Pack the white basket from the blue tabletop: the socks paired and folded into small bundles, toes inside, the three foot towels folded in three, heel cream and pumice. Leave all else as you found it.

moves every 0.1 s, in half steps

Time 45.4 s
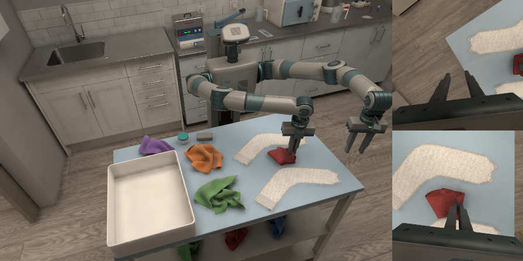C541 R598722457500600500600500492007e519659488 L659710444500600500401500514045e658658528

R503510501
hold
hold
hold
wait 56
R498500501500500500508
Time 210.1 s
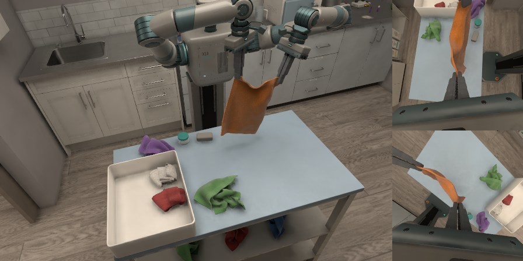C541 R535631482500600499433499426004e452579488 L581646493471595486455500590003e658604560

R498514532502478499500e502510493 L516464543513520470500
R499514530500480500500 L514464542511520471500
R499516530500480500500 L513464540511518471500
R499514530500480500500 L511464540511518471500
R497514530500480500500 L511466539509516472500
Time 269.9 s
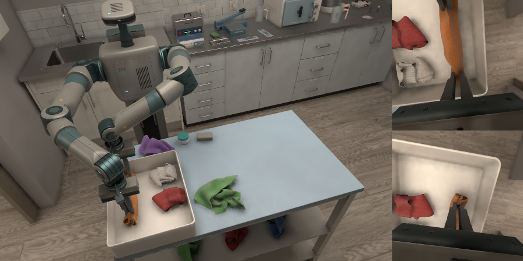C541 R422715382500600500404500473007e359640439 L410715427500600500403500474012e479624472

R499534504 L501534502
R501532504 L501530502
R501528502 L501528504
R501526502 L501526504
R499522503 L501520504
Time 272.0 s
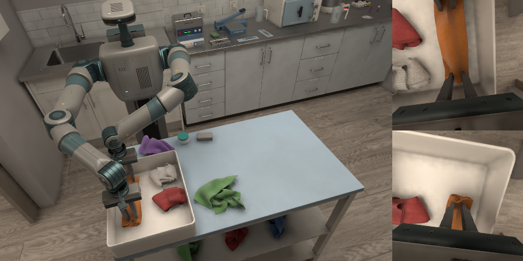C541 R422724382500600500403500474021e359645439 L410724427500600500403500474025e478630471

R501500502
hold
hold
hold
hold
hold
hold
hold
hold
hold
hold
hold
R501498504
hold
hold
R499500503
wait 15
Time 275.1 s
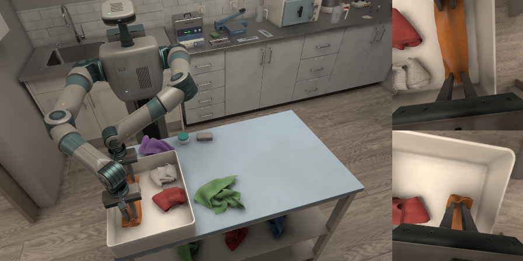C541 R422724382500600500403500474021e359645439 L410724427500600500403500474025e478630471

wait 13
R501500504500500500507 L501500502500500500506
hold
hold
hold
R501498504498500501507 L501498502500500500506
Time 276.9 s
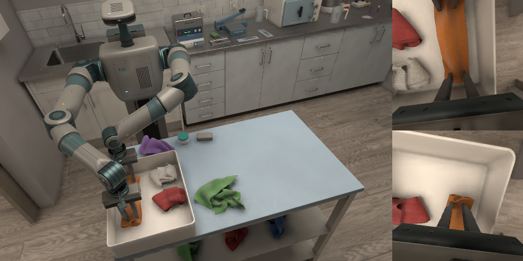C541 R422724382500600500403500474028e359645439 L410724427500600500403500474031e478630471

L501500502
hold
R501500502500500500500
R501500502500500500507 L501498504500500500506
hold
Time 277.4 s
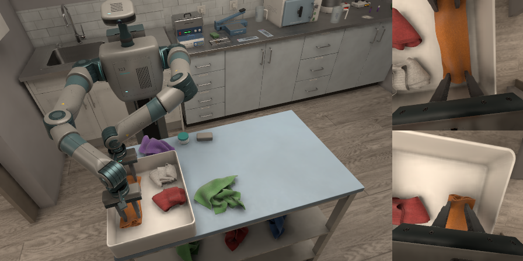C541 R422724382500600500403500474042e359645439 L410724427500600500403500474043e478631471

L501500504
L501500502
R499500504500500500508 L501500502500500500507
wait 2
R501498502
L501500502
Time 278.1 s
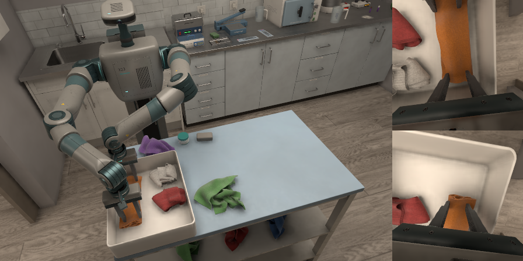C541 R422724382500600500403500474050e359645439 L410724427500600500403500474050e478631471

R501500502
hold
hold
hold
L501500502
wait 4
R501500504
hold
hold
R499500503
hold
hold
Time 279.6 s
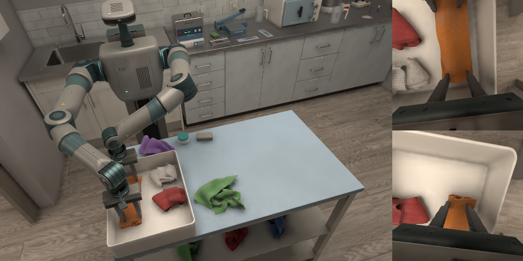C541 R422724382500600500403500474050e359645439 L410725427500600500403500474050e478631471

L501500502
hold
R501500502
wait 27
R499500503500500500507 L501500504500500500506
hold
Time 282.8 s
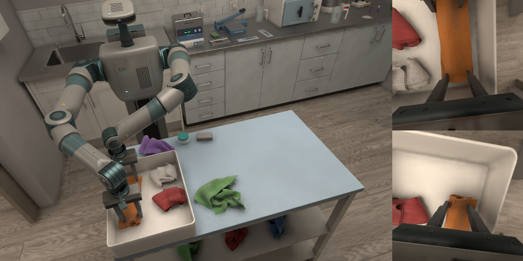C541 R422725382500600500403500474057e359645439 L410725427500600500403500474056e478631471

hold
R501498504 L501498502
R501498504
hold
hold
hold
L501500502
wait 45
R501488502 L501490504498500501500
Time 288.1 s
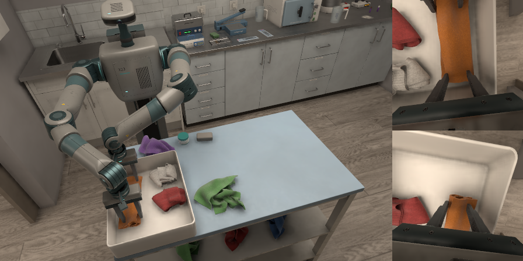C541 R422725382500600500403500474057e359645439 L410725427500600500403500474056e478631471

R501476502 L501480504
R501464504 L501468502
R499458504 L501458502
R499456504 L501450502
R499456504 L501442504
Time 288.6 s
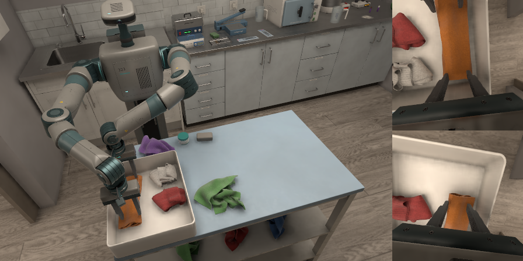C541 R422718382500600500403500474057e358642439 L410718427500600500403500474056e479628472

R501454504 L501434504
R501452504 L503428503e503462508
R501450504 L501420502e499458509
R501454504 L501416502e499456511
R501466502 L499438504e498470507
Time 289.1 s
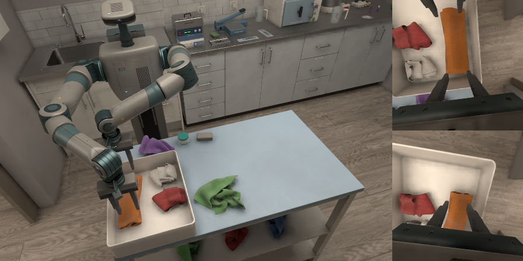C541 R422709382500600500403500474057e358637439 L410702427500600499403500474056e480619474

L501464504
R501492502
hold
hold
hold
R495510504499500504500 L501522502501500502507
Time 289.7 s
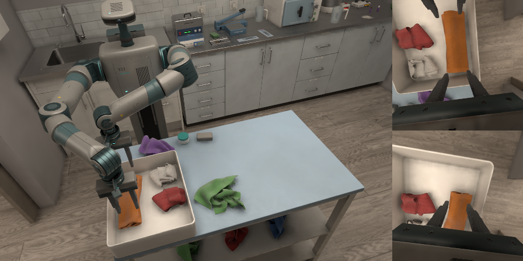C541 R422707382500600500403500474057e358635439 L410700428500600500403500474056e480616474

R492524503498500507500 L503546501499500503513
R491536503497500509500 L504564501
R492538501497500509500 L506566500499500503507
R494536502496500508500 L505560503
R495534504498500507500 L503554503
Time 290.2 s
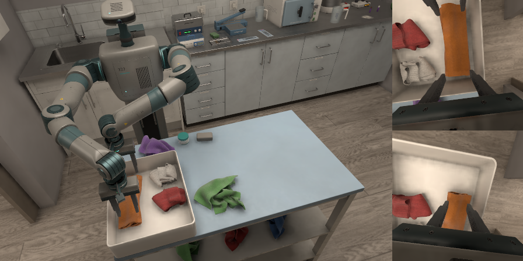C541 R421714381495600499404495474057e360638439 L410711427498600500403498474076e481623473

R497532503 L501548504e496534493
R497532503 L501544502e496530495
R499530503 L501540502e494526496
R501526504 L501534502e494524496
R501516504 L501520502
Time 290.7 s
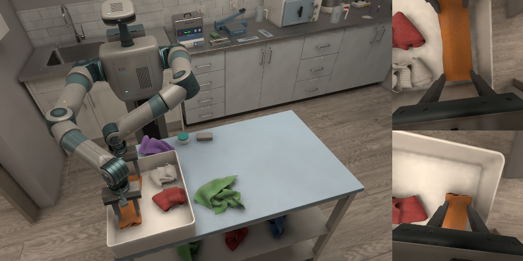C541 R420721381493600498404493474057e361642439 L410721427498600499403498474076e480629472

R501508504 L501510504
L501502504
hold
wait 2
R501502504 L501504502
R499508504 L501508502
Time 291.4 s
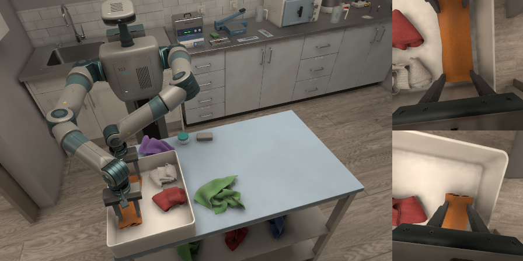C541 R420722381493600498404493474057e361643439 L410722427498600499403498474076e480630472

R499512503 L501512502
R499514503 L501514502
R499510503 L501510502
hold
hold
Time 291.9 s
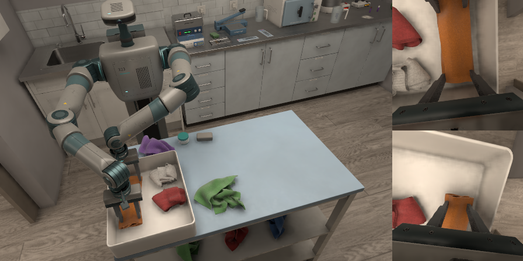C541 R420724381493600498404493474057e361644439 L410725427498600499403498474076e480631472

hold
L501500502
hold
L501500502
hold
L501500502
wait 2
R503502503500498500509 L501500502500500500503
R506502504
R508502506500500500508 L501502502500500500504
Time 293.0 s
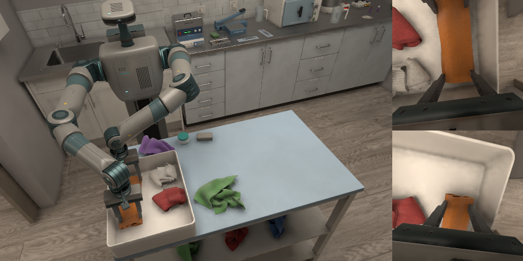C541 R420725382493600498404493473073e361645439 L410725427498600499403498474083e480632472

R510500505
R510498505498500501507 L501500502500500500503
R510500505
R510500505500500500507 L501500504500500500504
R510502505
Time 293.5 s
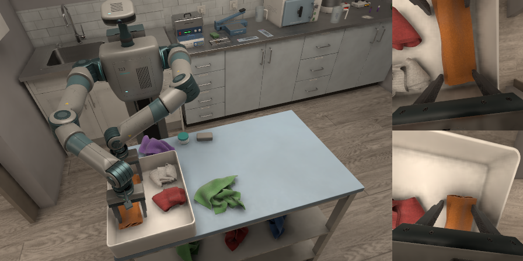C541 R422725382493600498404493474086e363645439 L410725427498600499404498474090e480632472

R508504506
L501500502
hold
R501500504
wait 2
R501488502 L501492502
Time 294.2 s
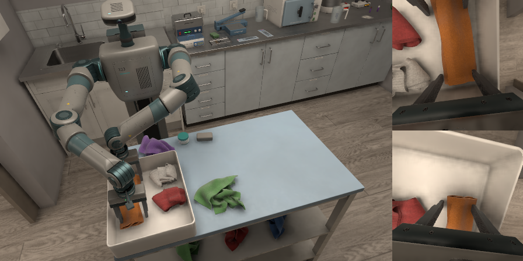C541 R423726382493600498404493474087e364645439 L410725427498600499404498474090e480632472

R499478503 L501482502501500497500
R501472502 L501478502501500496500
R499474503498500501492 L501480502501500496495
R498480501 L499486503499500498500
R497488499500500500484 L499492503499500503493
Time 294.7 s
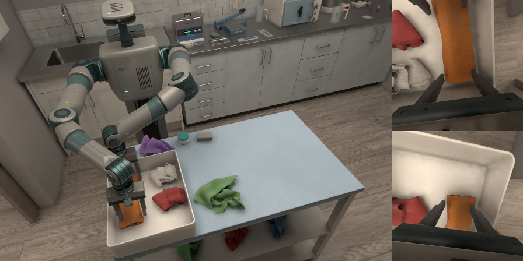C541 R423722382493600498404492474070e364643439 L410722427500600500403500474079e479630472

R496494495 L498496501499500504500
R496496493501500497493 L497498499498500507495
R494498496 L497498499498500507500
R494498496 L498498501498500507500
R496506499 L498504501
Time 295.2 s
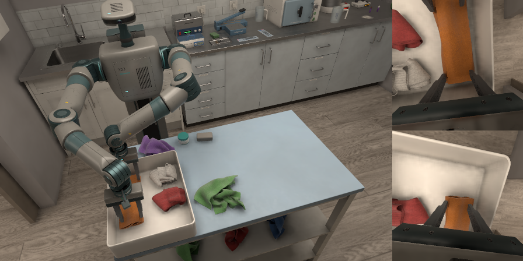C541 R422722380494600498404494474063e364643439 L410722427496600499404495474074e481631472

R498512501 L499510503
L501510502
hold
hold
hold
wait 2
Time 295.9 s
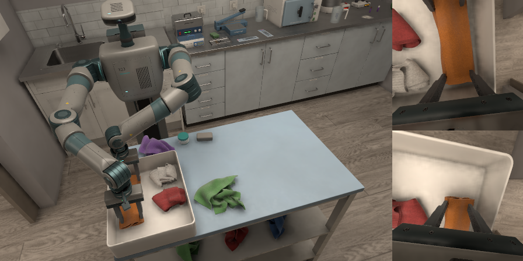C541 R422723380494600498404494474063e364644439 L410724427495600499404495474074e482632472

R501502502 L501500502
R501506502 L501506502
R499510504 L501510502
R499512504 L501512502
R499512504 L499510503
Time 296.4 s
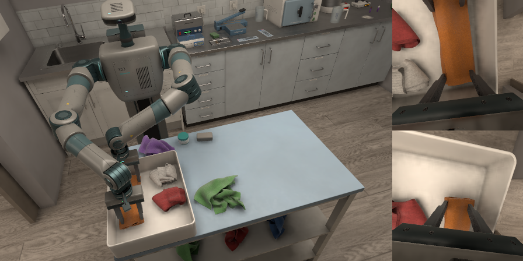C541 R422725380494600498404494474063e364645439 L410725427495600499404495474074e482633472

R499510503 L499508503
R499508503
hold
R499504503
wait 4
L501504502
hold
hold
R501504504500500500507 L501504504500500500504
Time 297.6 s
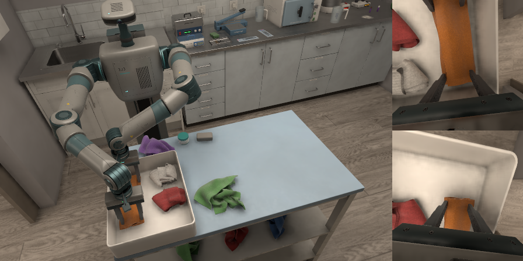C541 R422726380494600498404494474064e364646439 L410726427495600498404495474074e482634472

R506506504 L503502503
R508504506500500500507 L503504503500500500504
R511504507 L506504504
R511502507500500500507 L506504504500500500504
R511504507 L508502504
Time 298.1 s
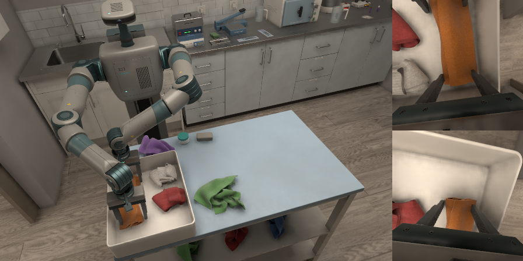C541 R423726381494600498404494474084e365646439 L410726427494600498404494474085e483634472

R510502505500500500507 L508502504501500497503
R510502505 L508502504
R510502505 L506504504
R506504504 L504504505500500500500
hold
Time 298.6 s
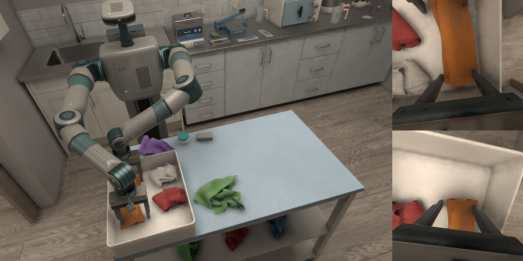C541 R425727381493600498404493474092e367647440 L411726427495600498404494474088e483634472

hold
L503502503
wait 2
R503486503 L503492503
R503470503 L503480503
R503458503 L501472504
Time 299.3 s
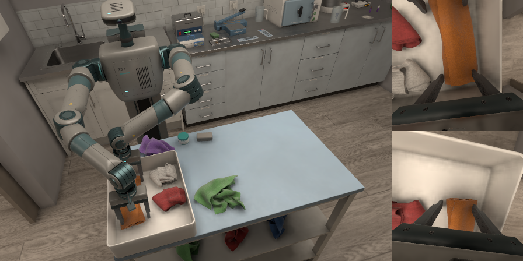C541 R425725381493600498404493474091e367646440 L411725427494600498404494474088e484633472

R499454504499500498486 L501466504500500500488
R499456503499500503500 L500466506
R499460503497500505477 L502466506499500504483
R502468499496500512500 L505468509497500509500
R503472497496500518487 L508470512496500514487
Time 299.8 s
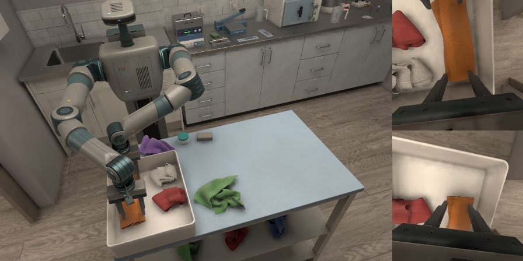C541 R425717381492600497404491474064e368641440 L411719428493600498404492474063e486630473

R506474492494500525500 L511470515494500519500
R506476492492500528500 L513474519494500521500
R503482495492500522500 L509480516495500516500
R500490500
hold
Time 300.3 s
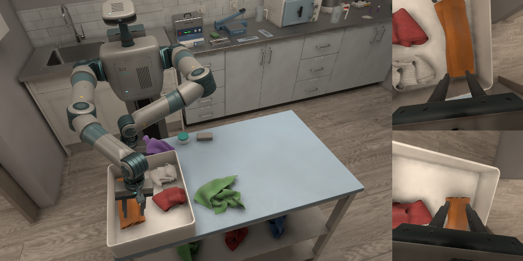C541 R426713379476597493406475475051e381640443 L414714430481598494405480474050e497629476

hold
hold
hold
R499506504503500491500 L499506503504500492500e472498491
R497512505506500481500 L498512501505500484500
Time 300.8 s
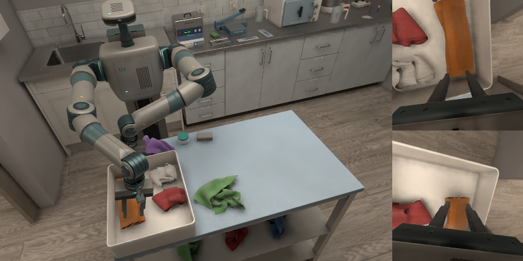C541 R426714379477597493406476475051e380640443 L413715430482598495405481474050e497629476

R493518504508500474500 L494516500506500475500
R491520503508500472503 L494516500508500472500
R492520503508500472500 L494518502508500472500
R497518503507500470500 L497516503508500472503
R497518503509500470500 L497518503508500472500
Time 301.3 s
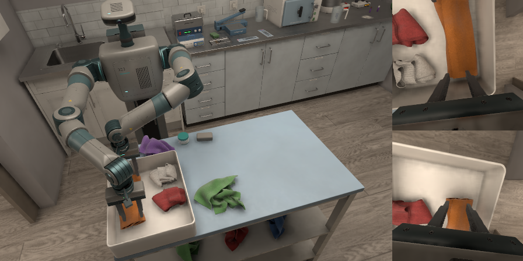C541 R425718379495600499404495474054e367642440 L412718430500600500403500474050e483628473

R497520503509500470500 L499518503508500472500
R494520502509500472500 L496518501508500472500
R496518501508500472500 L496516501506500475500
R497512503 L499510503504500482500
R499506504503500489500
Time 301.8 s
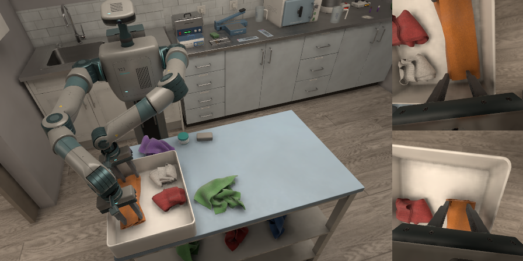C541 R424722379515599504405516474054e356648438 L411722430518598506405519474053e468630471

L503500503501500496500
hold
hold
hold
R499500503499500509500 L501502502497500509500
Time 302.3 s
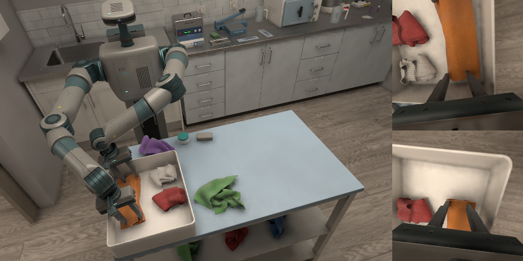C541 R424723379517598505405518474054e355648438 L412722430520598506406521474053e466630471

R501504502495500516500 L503506503494500519500e547504501
R503506503494500521503 L505508503491500524500
R503506503494500519500 L505508503491500524500
R501504504495502516500 L501506502494500519500
R496502501496502512495 L499504503496500514497
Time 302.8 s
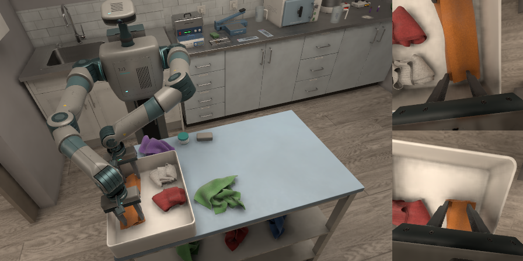C541 R424724379505600502404506474057e361647439 L412724430506600501404506474053e477630471

L497502503
R494498502499500503495 L496500501499500503496
R494498500 L496500501
R492498501499500498494 L494498500500500500495
R492496501 L494496500
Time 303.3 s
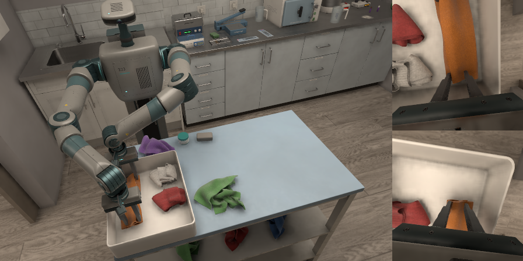C541 R423724378503600501403503474041e362647439 L411724430503600501404503474040e479631471

R492492503500500500495 L494492500500500500495
R492488503 L494490500
R494486502500500500496 L494486500500500500496
R494486502499500503500 L494486500499500503500
R496486501499500503497 L494486500499500503497
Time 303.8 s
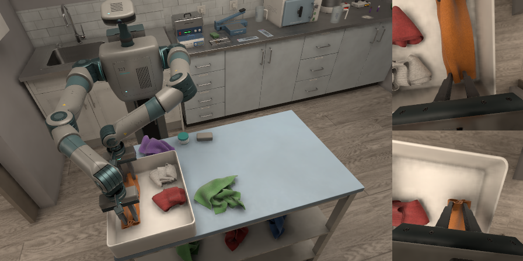C541 R422723378503600501403503474032e360646439 L410723429503600501404503474031e477630471

R497486503499500504500 L494486502497500505500
R499486503499500504497 L496486501497500505497
hold
R499492503499500503500
hold
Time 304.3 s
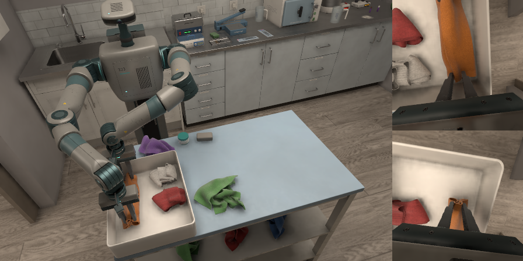C541 R421721378500600500403500474026e361644439 L409721429500600499403500474025e479629472

hold
hold
R501498504500500500503 L501498504500500500503
R501494504 L501494504
R501490504 L501486504
